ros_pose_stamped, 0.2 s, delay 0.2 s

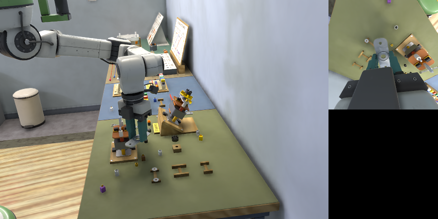R 670 -120 142, 1 0 -100, -77 63 -1, 34. Base. Camera 688 -992 608, 8 91 -40, 99 -11 -6
pose: {position: {x: 0.6696, y: -0.1203, z: 0.1415}, orientation: {x: -0.429, y: 0.904, z: -0.003, w: 0.003}}
gripper: {position: 0.0342}
base: {forward: 0.0000, left: 0.0000, turn_left: 0.000}

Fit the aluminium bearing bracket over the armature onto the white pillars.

pose: {position: {x: 0.6437, y: -0.0591, z: 0.1689}, orientation: {x: -0.553, y: 0.833, z: 0.000, w: 0.003}}
gripper: {position: 0.0001}
base: {forward: -0.0001, left: 0.0000, turn_left: 0.000}
